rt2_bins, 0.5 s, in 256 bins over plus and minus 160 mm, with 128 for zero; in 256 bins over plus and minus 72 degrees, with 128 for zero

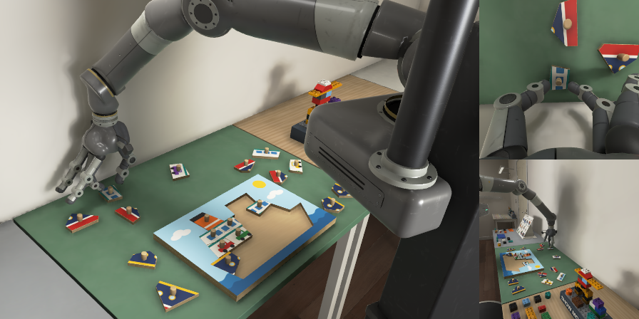R 625 402 49, 0 0 -100, -28 96 0, 32, tips 0 -29 175, 30 122 159, 0 27 178, -30 119 162. Base. Camera -436 630 782, 74 -43 -52, -45 -89 9

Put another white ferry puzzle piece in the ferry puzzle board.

0 128 129 117 128 128 128 222 128 131 128 128 128 128 128 123 128 128 128 128 128 128 128
